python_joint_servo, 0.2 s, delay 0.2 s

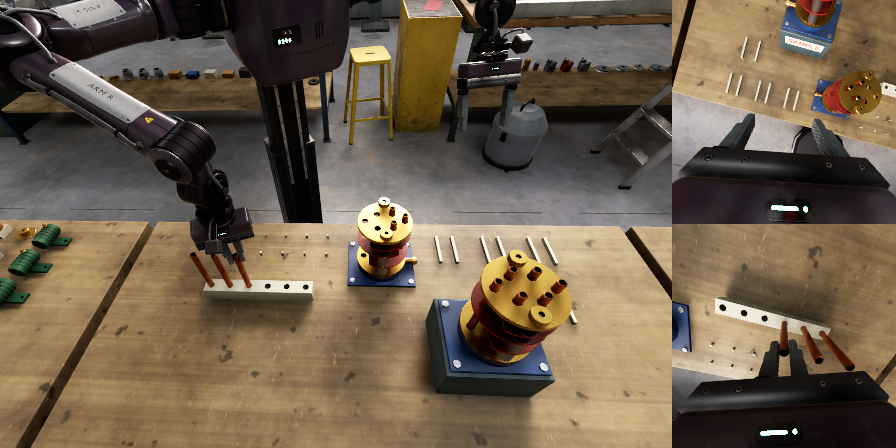R joints 99 64 -124 109 -65 -4 -37, 411 -315 165, -1 0 -100, -17 -99 0, 13. L joints 123 73 -116 123 -70 -1 -60, 478 269 349, 37 -13 -92, -34 -94 0, 82. Torso joints 918. Base. Camera 898 -288 736, -61 28 -75, 46 89 -4
right.servo_j([1.735, 1.117, -2.156, 1.908, -1.137, -0.069, -0.645])
right.gripper.move(0.013)
left.servo_j([2.144, 1.267, -2.022, 2.149, -1.213, -0.015, -1.044])
left.gripper.move(0.082)
torso.move(0.918)
base.move(0.000, 0.000, 0.000)

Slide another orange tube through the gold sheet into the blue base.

right.servo_j([1.755, 1.131, -2.146, 1.926, -1.164, -0.062, -0.641])
right.gripper.move(0.000)
left.servo_j([2.144, 1.268, -2.022, 2.150, -1.214, -0.015, -1.044])
